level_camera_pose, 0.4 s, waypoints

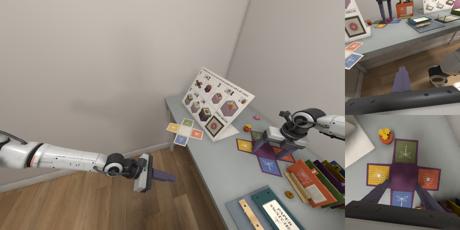R 468 520 312, 3 100 9, 94 0 -35, 97. L -1 557 206, 79 62 5, 7 0 -100, 0. Base. Camera 1314, 0 65 76, 100 0 0
R617630328503600509594500465097 L500639301579562505507500400000 B500500500

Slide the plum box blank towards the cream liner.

R616631326503600508593500464097 L500639302
